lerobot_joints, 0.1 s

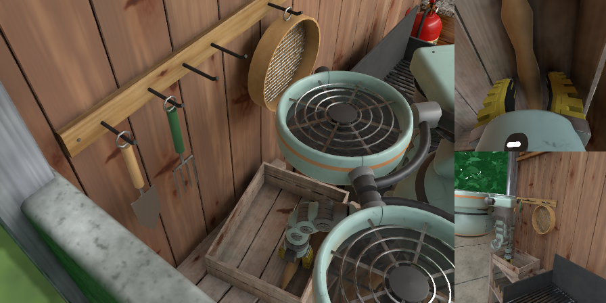R joints -67 2 -27 21 -54 -30 105, 203 304 31, 0 -1 -100, -53 -85 1, 49. Torso joints 741. Camera -413 484 1226, 67 -1 -74, -8 -99 -6
{"j1.pos": -67.4, "j2.pos": 1.6, "j3.pos": -26.9, "j4.pos": 20.8, "j5.pos": -53.6, "j6.pos": -30.4, "j7.pos": 105.2, "grip.pos": 57, "t1.pos": 741.2}

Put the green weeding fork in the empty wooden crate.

{"j1.pos": -72.2, "j2.pos": 2.7, "j3.pos": -27.7, "j4.pos": 22.2, "j5.pos": -57.2, "j6.pos": -32.3, "j7.pos": 103.6, "grip.pos": 55, "t1.pos": 741.3}
